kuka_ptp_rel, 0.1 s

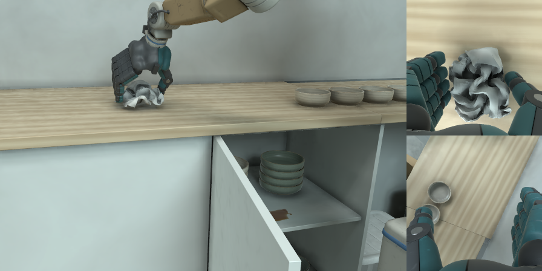R joints 75 4 49 38 -104 -1, 699 36 1256, 8 42 -90, 86 43 28, 156, tips 0 -96 181, 43 93 184, 14 93 184, -14 93 184, -43 93 184. L joints 35 37 39 33 -46 74, 696 604 925, 53 19 -82, 10 -98 -16, 109, tips 0 73 181, 43 -62 183, 14 -62 183, -14 -62 183, -43 -62 183. Torso joints 688. Camera -563 826 1164, 90 -31 -29, -32 -95 3

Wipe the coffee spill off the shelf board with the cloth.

R: PTP_REL {A1 -0.03, A2 0.02, A3 0.05, A4 0.01, A5 -0.02, A6 0.01}
L: PTP_REL {A1 -2.74, A2 1.07, A3 6.59, A4 0.32, A5 -3.47, A6 1.57}
L: GRIP(91.6)
